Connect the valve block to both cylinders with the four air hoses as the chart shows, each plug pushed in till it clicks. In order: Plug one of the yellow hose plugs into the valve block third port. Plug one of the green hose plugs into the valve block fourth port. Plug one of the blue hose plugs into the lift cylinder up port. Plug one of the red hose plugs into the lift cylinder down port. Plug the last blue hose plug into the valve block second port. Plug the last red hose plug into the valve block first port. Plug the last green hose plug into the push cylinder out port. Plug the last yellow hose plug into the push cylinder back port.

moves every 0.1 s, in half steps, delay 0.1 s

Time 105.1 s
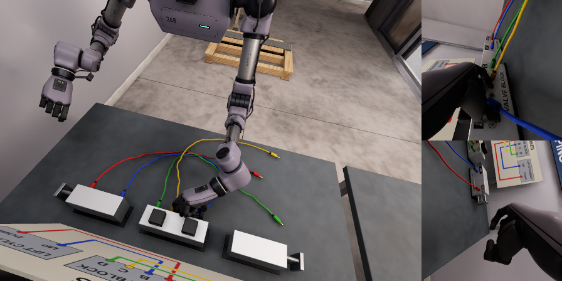C553 R376633369450579464543487411011t515528609i523565610m505544574r489540566l473537559e387611487 L497660292474570433596526490017t515476609i523433610m505456576r489460566l473462559e544629398

Lt500498500m500500502
Li500501500m500499500
Lt500498500i500501500m500499499
Lt500499500m500499498r500499501
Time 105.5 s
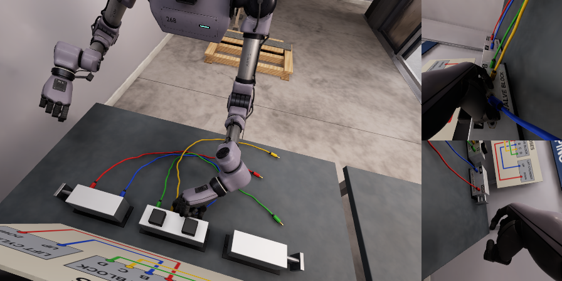C553 R376633369450579464543487411011t515528609i523565610m505544574r489540566l473537559e387611487 L497660292474570433596526490013t515473609i523434610m505456579r489460566l473462559e544629398

Lm500500499
Lm500500499
Lm500501498
hold
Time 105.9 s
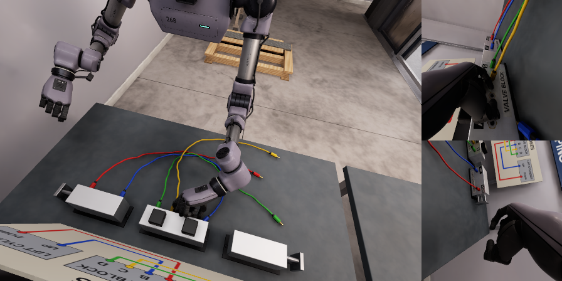C553 R376633369450579464543487411011t515528609i523565610m505544574r489540566l473537559e387611487 L497660292474570433596526490012t516472609i523434610m505455577r489459566l473462559e544629398

L501486502m500501498
L504468507m500501498r500501500
L512446513502504499500m500501498
L522430519501510498500m500500499
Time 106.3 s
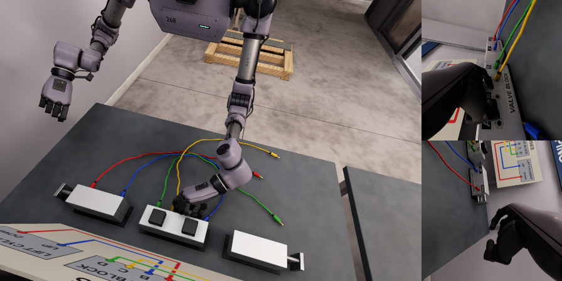C553 R376633369450579464543487411011t515528609i523565610m505544574r489540566l473537559e387611487 L497656293474570433596526490012t516472609i523434610m505456575r489460567l473462559e544629399

L531440514501518496500
L537466506500526494500
L539494499500532492500
L540512495500534492500
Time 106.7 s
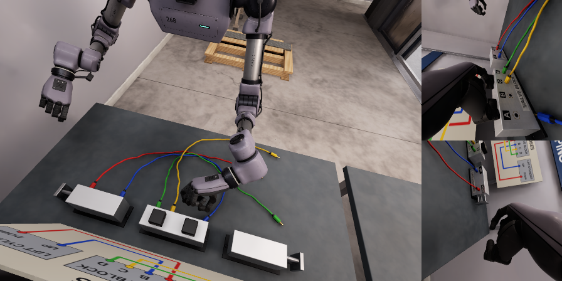C553 R376633369450579464543486411011t515528609i523565610m505544574r489540566l473537559e387611487 L504646295467571438594523476012t515472609i523434610m505456574r489460566l473462559e552628396

L535528492500534492500
L533536491500532492500
L529540492500528494500
L521540494501524496500
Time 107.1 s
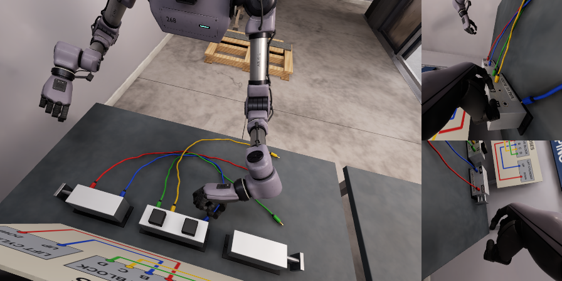C553 R376633369450579464543486411011t515528609i523565610m505544574r489540566l473537559e387611487 L511653294457573447586517452012t515472609i523434610m505456574r489460566l473462559e559621385

L514538498501516496500
L506532498501510496500
L502522501
hold
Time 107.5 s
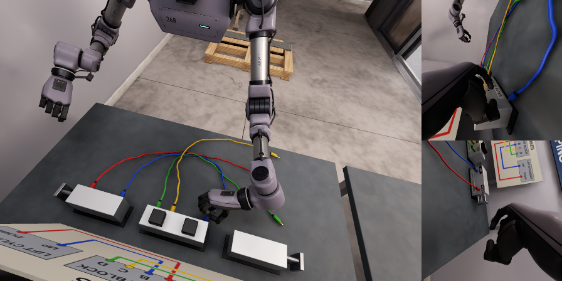C553 R376633369450579464543487411011t515528609i523565610m505544574r489540566l473537559e387611487 L513659294454574452582515445012t515472609i523434610m505456574r489460566l473462559e559619381

L500502500
hold
hold
hold
L500520500500504500500
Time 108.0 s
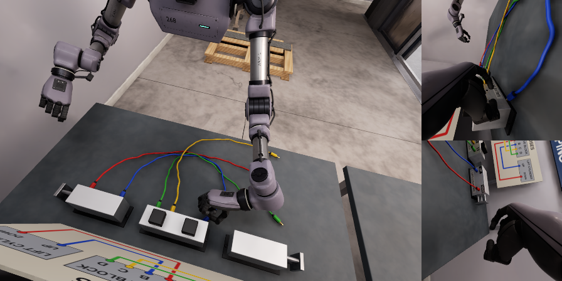C553 R376633369450579464543487411011t515528609i523565610m505544574r489540566l473537559e387611487 L513660294454575452582515445012t515472609i523434610m505456574r489460566l473462559e558618381

L501540502501506502500
L501548502501506502500
L501544502500506500500
L500536500
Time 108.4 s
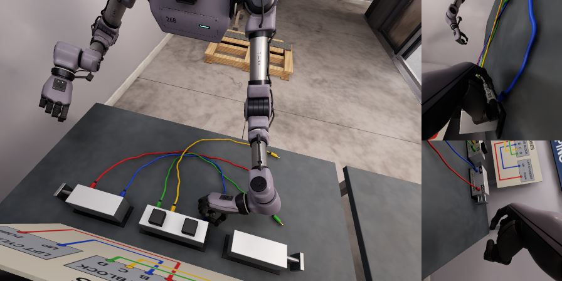C553 R376633369450579464543487411011t515528609i523565610m505544574r489540566l473537559e387611487 L513668294451574454580516442012t515472609i523434610m505456574r489460566l473462559e557617378

L500526500
L500516500
L501510502
hold
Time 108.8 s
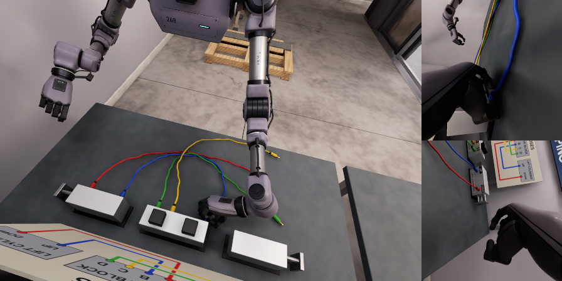C553 R376633369450579464543487411011t515528609i523565610m505544574r489540566l473537559e387611487 L513673294451574454579516441012t515472609i523434610m505456574r489460566l473462559e555616376

L500502500
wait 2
Lt500499500i500502500
L500502500499500498500t500496500i499505500
hold
L500502500500500500500i499505500
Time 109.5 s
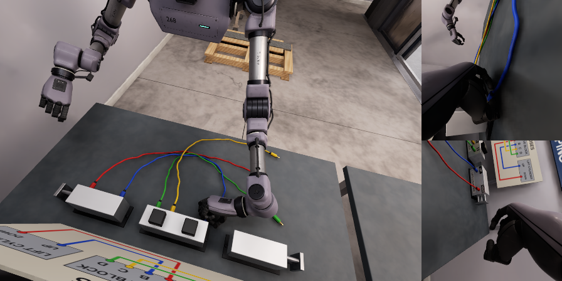C553 R376633369450579464543487411011t515528609i523565610m505544574r489540566l473537559e387611487 L513673294452574454579515441010t515471608i522436610m505456574r489460566l473462559e555616376

Lt500498500i499505500
Lt500498500i499505500
Lt500497500i499505500
Lt501499499i500503499
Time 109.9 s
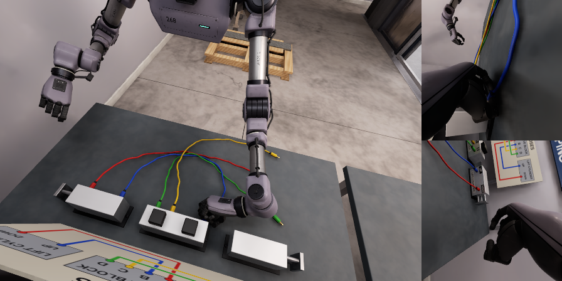C553 R376633369450579464543487411011t515528609i523565610m505544574r489540566l473537559e387611487 L513673294452574454579515441004t515468609i522442610m505456574r489460566l473462559e555616376

Lt501492496i499508495m500500497r500500497l500500498
Lt502486492i499513491
Lt502485492i499513491m500500497r500500497l500500497
Lt503485493i499515491m500500497r500500497
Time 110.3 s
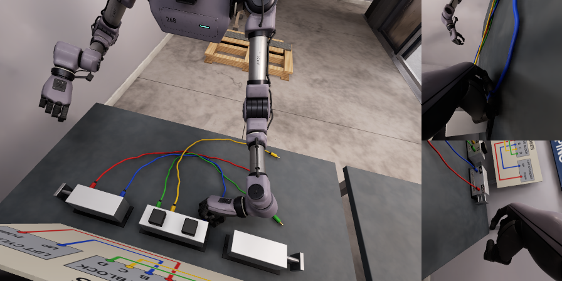C553 R376633369450579464543487411011t515528609i523565610m505544574r489540566l473537559e387611487 L513673294452574454579515441002t515466607i522443609m505456572r489460564l473462558e555616376

L502498501m500500497r500500497l500500498
L501488502m500500497r500500497l500500498
L500474500t504487494i499514491m500500497r500500497l500500498
L497452503501498502500t503492497i499510494m500500497l500500498
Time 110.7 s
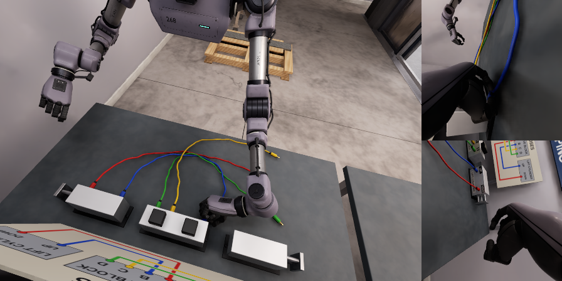C553 R376633369450579464543487411011t515528609i523565610m505544574r489540566l473537559e387611487 L513672294452575454579515441001t514466607i522443610m505456568r489460561l473462555e555616376

L494434508501494502500t503494498i500508496m500500497r500499497l500499498
L487418520502486501500m500500497l500499498
L478414533503480503500t502492497i499509495l500499498
L469432546504474505500t502490496i499511493m500499498r500499499
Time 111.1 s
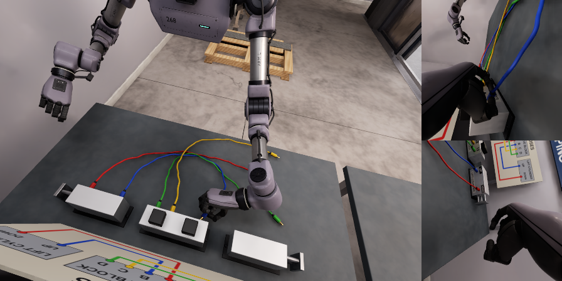C553 R376633369450579464543486411011t515528609i523565610m505544574r489540566l473537559e387611487 L512659296454575452582516445002t515466608i522443610m505456565r488459557l473462553e558620383

L465460552504468507500t502489495i499512492l500499499
L464492548506464507500t503487494i499513491r500498499
L467518536506464507500t504486494i499515490l500499499
L469540517504464507500t504485493i499516489
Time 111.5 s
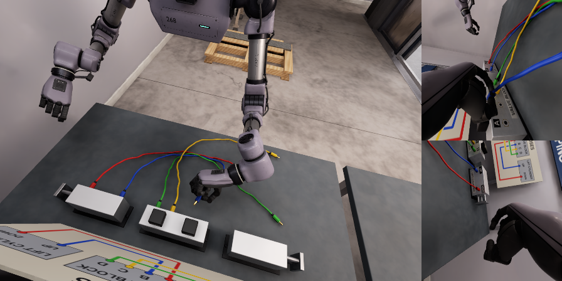C553 R376633369450579464543487411011t515528609i523565610m505544574r489540566l473537559e387611487 L505650307464575445593521469002t514466608i522443610m505455563r488458556l472461551e555630403

L473554501504466505500t503489495i499512492l500499499
L481550483503476503500t504488495i499513491
L484536467501488502500t504487494i499514490
L490518465t505485493i499516489
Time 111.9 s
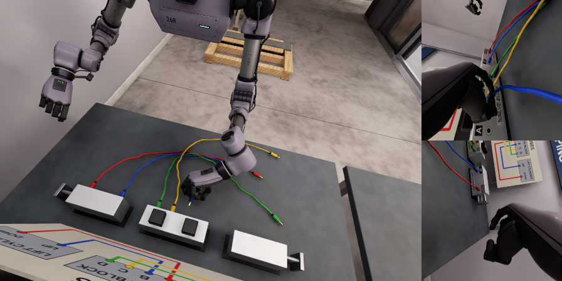C553 R376633369450579464543487411011t515528609i523565610m505544574r489540566l473537559e387611487 L500659307473576441596525488002t514466608i522443610m505455563r488457556l472460550e548632408

L494506477500498500500
Lt504487494i499514490
L499500498t503492497i499510494
Lt503494498i499508495
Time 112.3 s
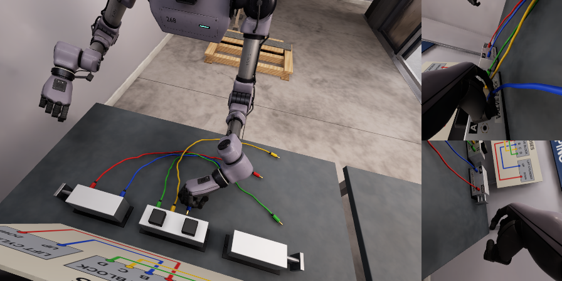C553 R376633369450579464543487411011t515528609i523565610m505544574r489540566l473537559e387611487 L499662301474576440596525490002t514466608i522443610m505455563r488457556l472460550e546631404

hold
Lt503493497i499509494
L499500498t503492497i499510494
L500500494
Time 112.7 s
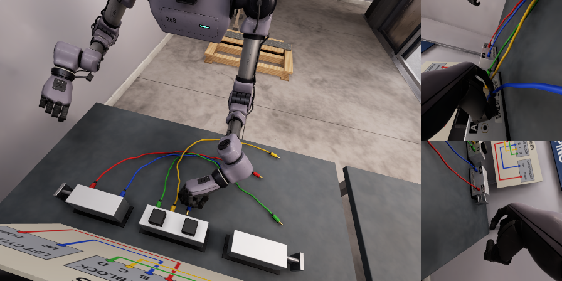C553 R376633369450579464543487411011t515528609i523565610m505544574r489540566l473537559e387611487 L499661301474576440596525490002t515466608i522443610m505455563r488457556l472460550e546631404

L500498492
L498498492
L498498492i499510493
L498498492
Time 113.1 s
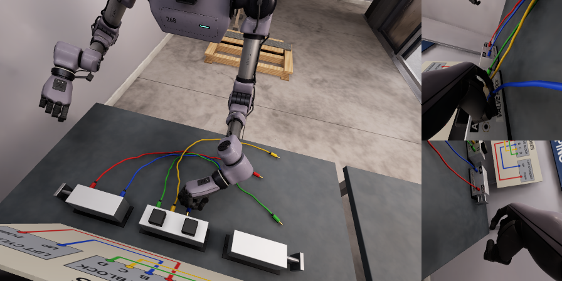C553 R376633369450579464543487411011t515528609i523565610m505544574r489540566l473537559e387611487 L499661300474576440596525490002t515466608i522443610m505455563r488457556l472460550e545630403

L498498492
L498498492
L498498494
L498498494
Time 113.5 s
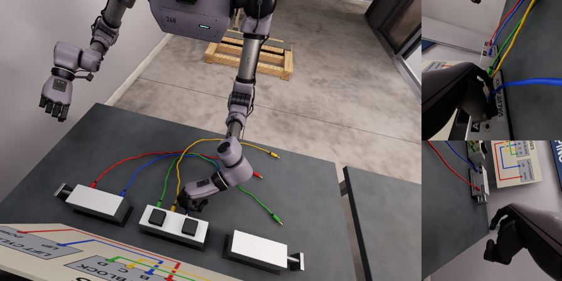C553 R376633369450579464543487411011t515528609i523565610m505544574r489540566l473537559e387611487 L498661298474576440596525490002t515466608i522443610m505455563r488457556l472460550e545630401

L498498492
L497498490
Lt503489496i499512492
L500498492t503487495i499513491
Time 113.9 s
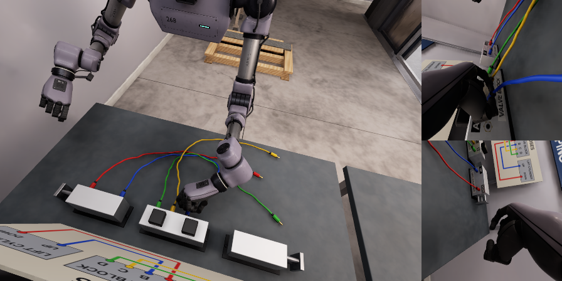C553 R376633369450579464543487411011t515528609i523565610m505544574r489540566l473537559e387611487 L498661297474576440596525490002t515467608i522443609m505455563r488457556l472460550e544629400

Lt503485494i499515490
Lt503483492i499517488
Lt504481491i499518487
Lt504480490i499519486
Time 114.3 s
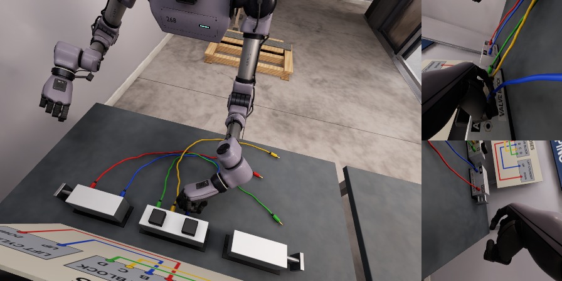C553 R376633369450579464543487411011t515528609i523565610m505544574r489540566l473537559e387611487 L498661297474576440596525490002t515466608i522444609m505455563r488457556l472460550e544629400

hold
hold
hold
hold
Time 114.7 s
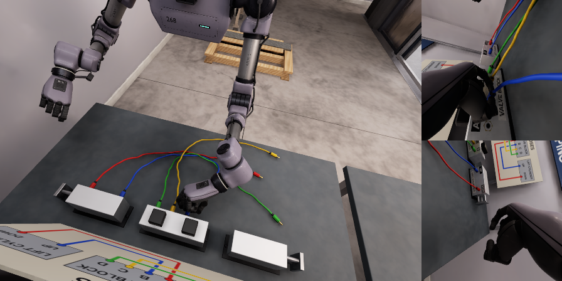C553 R376633369450579464543487411011t515528609i523565610m505544574r489540566l473537559e387611487 L498661297474576440596525490001t515466607i522444609m505455563r488457556l472460550e544629400

L498498494494498500500t505480490i499520485
L498498494490496501500t505478489i499521484
L498498492488496503500i498521483
L497498490488498503500
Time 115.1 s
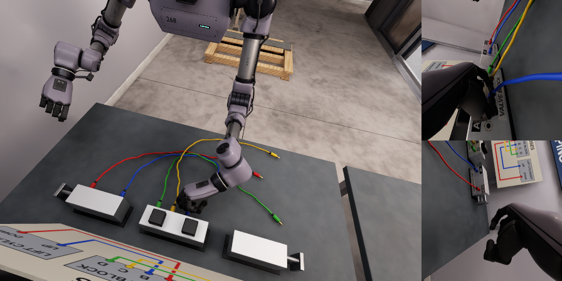C553 R376633369450579464543487411011t515528609i523565610m505544574r489540566l473537559e387611487 L498661297475573437596525490002t515466608i522444609m505455563r488457556l472460550e544630402

L496496487492498502500
L496496485
L496494485
L497492480
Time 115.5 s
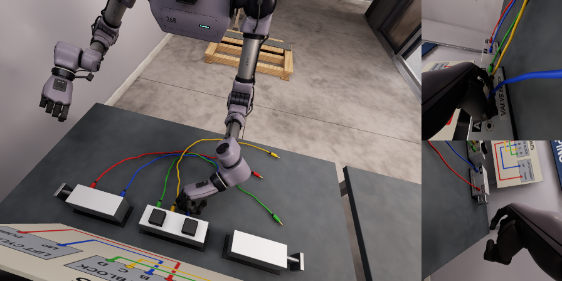C553 R376633369450579464543487411011t515528609i523565610m505544574r489540566l473537559e387611487 L497661296474570434596526490002t515466608i522443609m505455563r488457556l472460550e544630402

L495492476
L494492473
L494492471
L495492468t503477487i498521485
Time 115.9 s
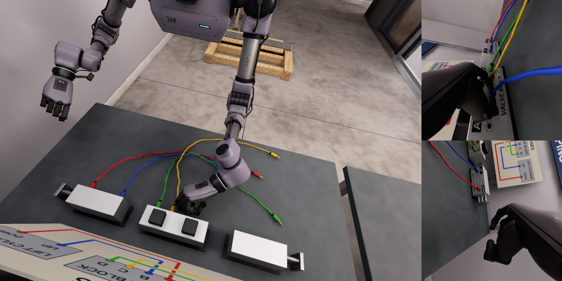C553 R376633370450579464543487411011t515528609i523565610m505544574r489540566l473537559e387611487 L497661295474571434596526490002t516466608i522443609m505455563r488457556l472460550e544630401

hold
hold
hold
L498496484
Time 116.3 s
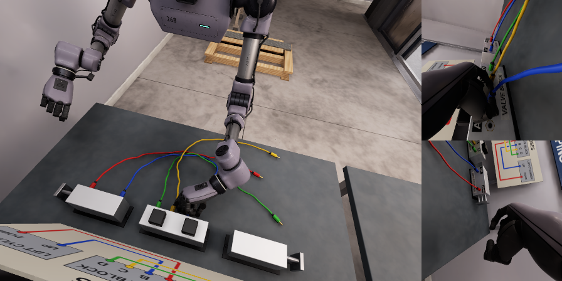C553 R376633370450579464543487411011t515528609i523565610m505544574r489540566l473537559e387611487 L497661294474571434596526490003t516467607i522444609m505455563r488457556l472460550e543629399

L500498494
L502502501
L504504507
L502504508
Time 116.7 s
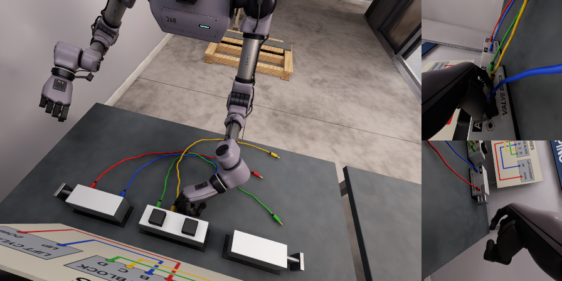C553 R376633369450579464543487411011t515528609i523565610m505544574r489540566l473537559e387611487 L497661294474570433596526490002t515466608i522443609m505455563r488457556l472460550e544630401

Lt505481490i499519487m500500499
L502502506t505482490
Lt506480488i499520484
Lt505483491i499517488
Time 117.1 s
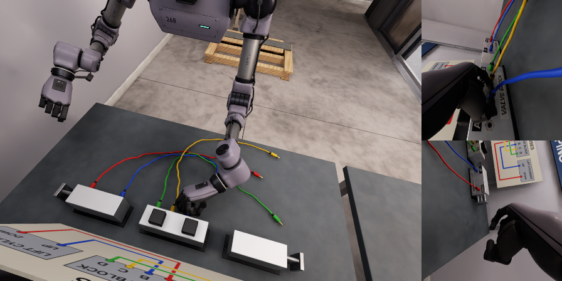C553 R376633369450579464543486411011t515528609i523565610m505544574r489540566l473537559e387611487 L497661295474570433596526490002t513466608i522443610m505455562r488457556l472460550e544630402

L501504504t502494497i500506496
L501504502t500501500i500499500
hold
L501502502499500498500t500502500i500499500
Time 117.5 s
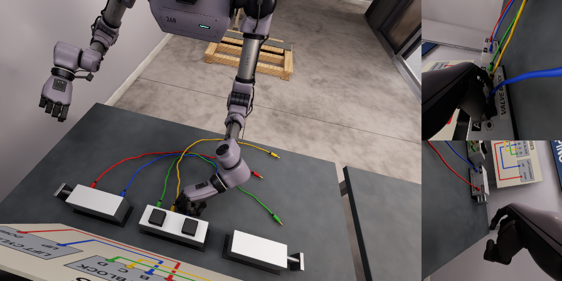C553 R376633369450579464543487411011t515528609i523565610m505544574r489540566l473537559e387611487 L497661295474570433596526490003t513466608i522442610m505455562r488457556l472460550e544630402

Li500499500
Lt500503500i500497499
Lt501508501i501492499m500501504r500501503l500501503
Lt502506500i501493499m500502507r500501505l500501504
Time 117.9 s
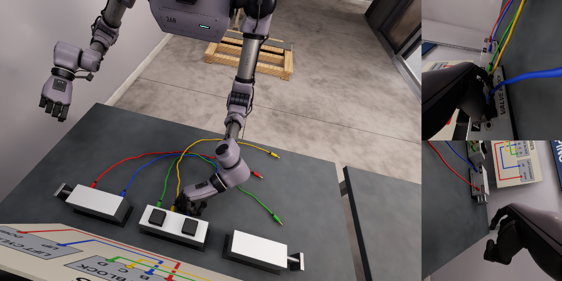C553 R376633369450579464543487411011t515528609i523565610m505544574r489540566l473537559e387611487 L497662295475570433596525490006t513469608i522440610m505455562r488457556l472460550e544630402

Lt502503500i501496500m500502508r500501505l500501504
Lt501499500m500501507r500501506l500501505
L498500501m500499505r500501505l500501504
Lm500499504r500501504l500501504
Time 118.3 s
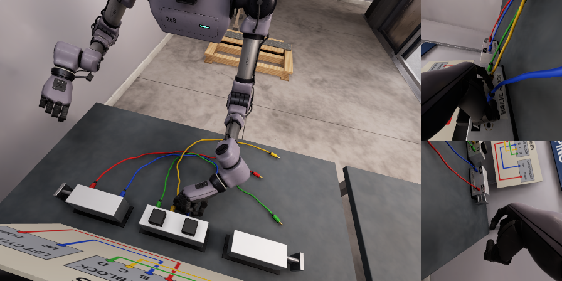C553 R376633369450579464543487411011t515528609i523565610m505544574r489540566l473537559e387611487 L497662295475570433596525490012t515473608i523434610m505458571r489459563l473461556e544630402

Ll500501503
hold
hold
L504478507
L511458518
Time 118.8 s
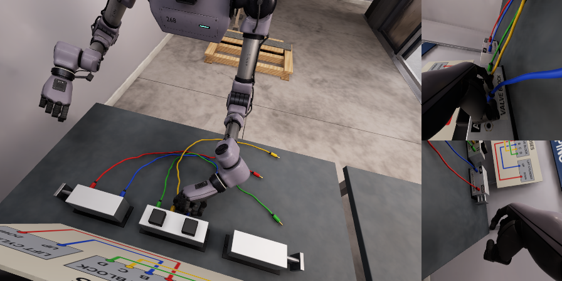C553 R376633369450579464543487411011t515528609i523565610m505544574r489540566l473537559e387611487 L497661295475570433596525490012t515472608i523435610m505457574r489460565l473462560e544630403

L532444533500494500500r500500501
L552442544502484499500
L564454551504474499500
L571468553503468497500
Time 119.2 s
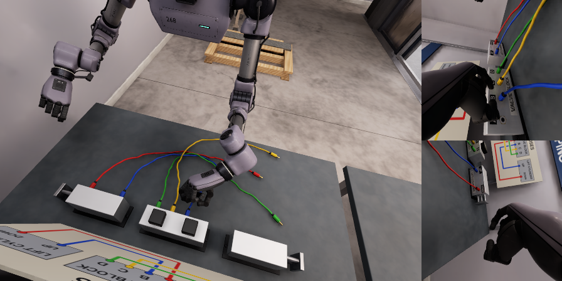C553 R376633369450579464543486411011t515528609i523565610m505544574r489540566l473537559e387611487 L503651301479570432597525496012t515472608i523435610m505457574r489460566l473462560e548632409

L572482550501464498500
L571492546501462498500
L571498545501462498500
L568502541501462498500
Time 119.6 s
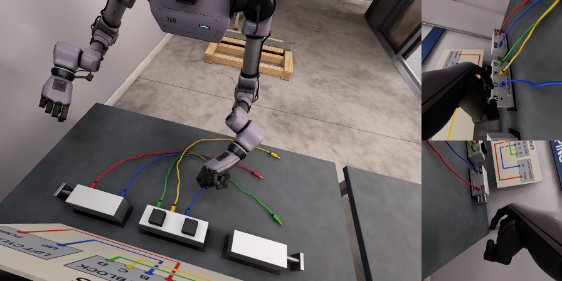C553 R376633369450579464543486411011t515528609i523565610m505544574r489540566l473537559e387611487 L519646312497572431595523520012t515472608i523435610m505457574r489460566l473462560e555634426

L568506541501462498500
L566508542503462497500
L565512540503462497500
L565514538503460497500
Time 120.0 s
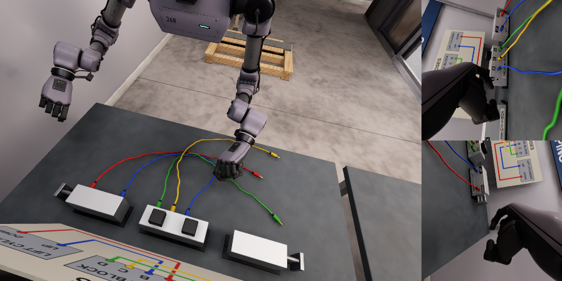C553 R376633369450579464543486411011t515528609i523565610m505544574r489540566l473537559e387611487 L534647321516573434586522545012t515472608i523435610m505457574r489460566l473462560e558633440

L565516538503460497500
L560516537501462496500
L560520535501462496500
L557524534503462497500
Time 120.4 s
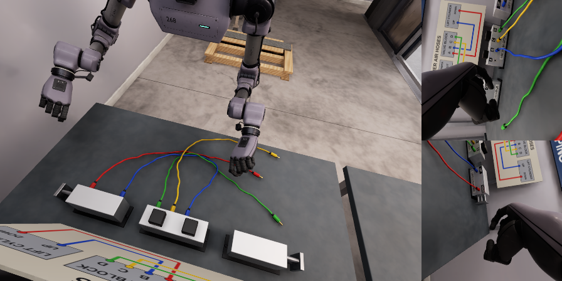C553 R376633369450579464543486411011t515528609i523565610m505544574r489540566l473537559e387611487 L548650329535574443571519568012t515472608i523435610m505457574r489460566l473462560e559631451

L557526532503462497500
L552528529503462495500
L542528524503466495500
L530526517501474498500
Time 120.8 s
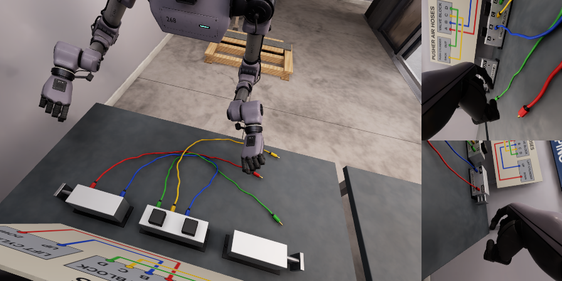C553 R376633369450579464543486411011t515528609i523565610m505544574r489540566l473537559e387611487 L561654337550575456550517585012t515472608i523435610m505457574r489460566l473462560e561628457

L517524510501482498500
L510522507501488498500
L503514503
hold
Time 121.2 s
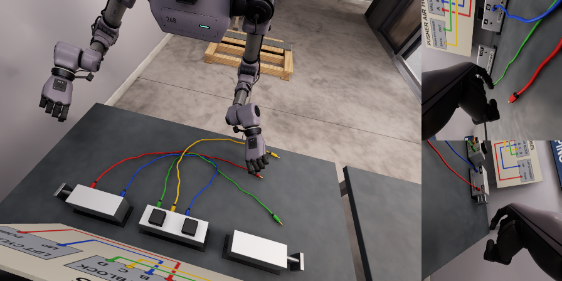C553 R376633369450579464543487411011t515528609i523565610m505544574r489540566l473537559e387611487 L566660340557574465537515592012t515472608i523435610m505457574r489460566l473462560e560628458

hold
hold
L500520500500502500500
L502540501
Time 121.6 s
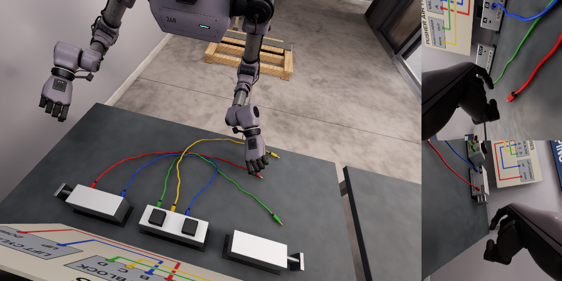C553 R376633369450579464543487411011t515528609i523565610m505544574r489540566l473537559e387611487 L566660340557574464537515591012t515472608i523435610m505457574r489460566l473462560e560628458

L502548501500502500500
L501546502
L498536501501502502500
L500524500
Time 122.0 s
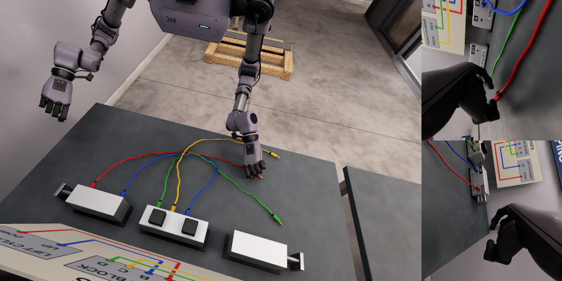C553 R376633369450579464543487411011t515528609i523565610m505544574r489540566l473537559e387611487 L566671340556575464539515591012t515472608i523435610m505457574r489460566l473462560e561628458

L502514499
L500510500
hold
L500502500500500500500
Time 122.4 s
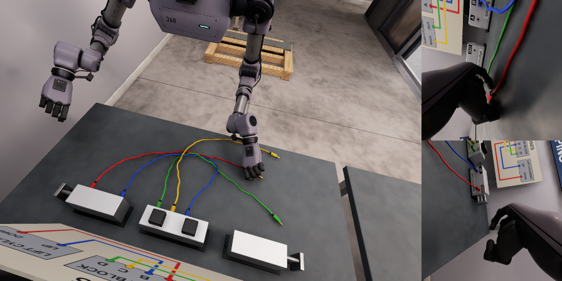C553 R376633369450579464543487411011t515528609i523565610m505544574r489540566l473537559e387611487 L566673340556575464539515591012t515472608i523435610m505457574r489460566l473462560e562628457

Lt501500500
hold
Lt501499500i500502500
Lt501495500i500505500
L500502500499500498500
Li499505500
L501502502500500500500i500505500
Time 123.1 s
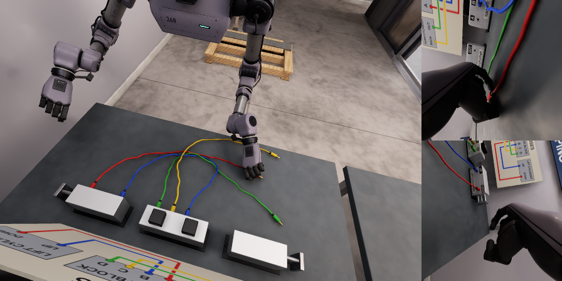C553 R376633369450579464543487411011t515528609i523565610m505544574r489540566l473537559e387611487 L566673340556574463539515591005t516468608i522439609m505457574r489460566l473462560e561628457

L501502502t500498500
Lt500498500i500505500
Lt501496498i500504498m500500499r500500499l500500499
Lt501490495i499509494m500500497r500500497l500500497
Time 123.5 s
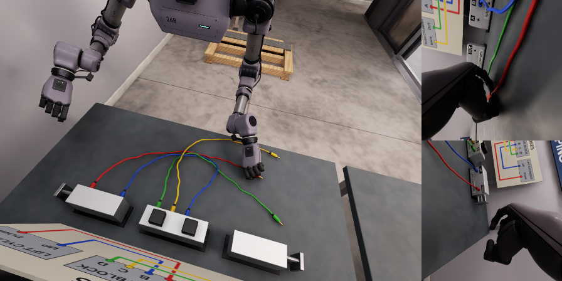C553 R376633369450579464543486411011t515528609i523565610m505544574r489540566l473537559e387611487 L566673340556574463539515591003t515467609i522442610m505457574r489460566l473462560e562628457

Lt502485492i499514491
Lt502486493m500500497r500500497
Lt503485493i499515491m500500497r500500497l500500498
Lm500500497l500500498
